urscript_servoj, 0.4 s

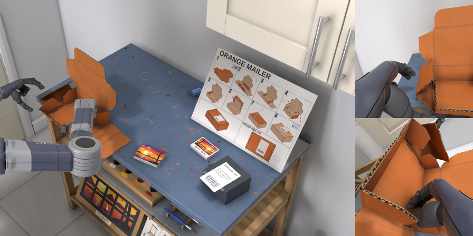R joints 34 78 -103 78 84 -30 -40, 594 -70 801, 41 -7 -91, 23 97 3, 0, tips 16 38 125, 23 53 126, 6 50 123, -10 43 56, -22 42 51. L joints 38 -8 -31 117 22 -44 10, 504 161 856, 52 -45 -73, -85 -33 -40, 86, tips 15 4 124, 23 -97 125, 7 -97 125, -9 -40 66, -22 -39 60. Torso joints 506. Base. Camera -202 -1172 2039, 56 48 -68, 65 -76 0
servoj([0.6007, 1.3585, -1.8016, 1.3610, 1.4634, -0.5280, -0.7060]) # right
rq_move(255) # right
set_thumb([0.016, 0.038, 0.125]) # right
set_index([0.023, 0.053, 0.126]) # right
set_middle([0.006, 0.050, 0.123]) # right
set_ring([-0.010, 0.043, 0.056]) # right
set_little([-0.022, 0.042, 0.051]) # right
servoj([0.6666, -0.1377, -0.5324, 2.0355, 0.3873, -0.7623, 0.1705]) # left
rq_move(27) # left
set_thumb([0.015, 0.004, 0.124]) # left
set_index([0.023, -0.097, 0.125]) # left
set_middle([0.007, -0.097, 0.125]) # left
set_ring([-0.009, -0.040, 0.066]) # left
set_little([-0.022, -0.039, 0.060]) # left
set_torso([0.506])
set_base([0.000, 0.000, 0.0000])

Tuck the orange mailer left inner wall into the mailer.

servoj([0.5918, 1.3423, -1.8143, 1.3347, 1.4655, -0.5299, -0.7278]) # right
set_thumb([0.016, 0.056, 0.119]) # right
set_index([0.021, 0.044, 0.123]) # right
set_middle([0.006, 0.047, 0.123]) # right
set_ring([-0.011, 0.042, 0.056]) # right
set_little([-0.021, 0.041, 0.051]) # right
servoj([0.8343, -0.1726, -0.9324, 2.0099, -0.2165, -0.7036, 0.7024]) # left
set_thumb([0.015, 0.003, 0.124]) # left
set_ring([-0.009, -0.040, 0.065]) # left
set_little([-0.021, -0.039, 0.059]) # left
